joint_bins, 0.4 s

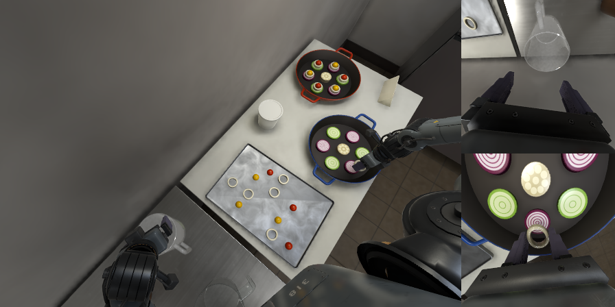R joints 43 96 -114 93 -19 2 -85, 116 -633 1072, 0 0 -100, -15 -99 0, 42. L joints -19 -9 -7 144 -48 -105 46, 336 144 1291, 42 0 -91, 0 100 0, 94. Torso joints 786. Base. Head -35 69. Camera 206 -32 1893, 30 -21 -93, -57 -82 0

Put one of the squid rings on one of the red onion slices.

127 120 127 121 130 129 131 111 128 128 128 128 128 128 128 255 128 128 128 128 128 128
